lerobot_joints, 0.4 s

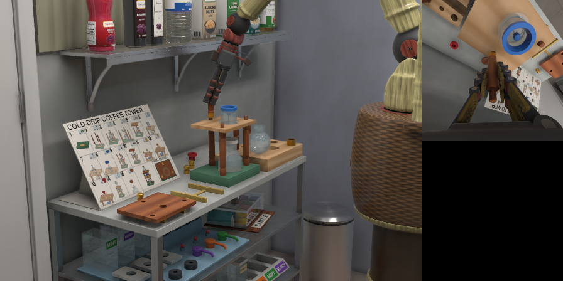R joints 3 24 23 89 25 28 -56, 714 18 279, 31 18 -93, -54 84 -2, 21. Torso joints 275. Base. Camera -282 1963 657, 44 -87 -24, -89 -45 0
{"j1.pos": 3.1, "j2.pos": 23.9, "j3.pos": 23.4, "j4.pos": 89.1, "j5.pos": 24.6, "j6.pos": 28.1, "j7.pos": -56.5, "grip.pos": 16, "t1.pos": 275.1, "forward.pos": 0.0, "left.pos": 0.0, "turn_left.pos": 0.0}

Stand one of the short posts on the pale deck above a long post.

{"j1.pos": 3.2, "j2.pos": 24.9, "j3.pos": 25.2, "j4.pos": 89.1, "j5.pos": 27.3, "j6.pos": 25.9, "j7.pos": -59.4, "grip.pos": 10, "t1.pos": 274.5, "forward.pos": -0.1, "left.pos": -0.1, "turn_left.pos": 0.0}
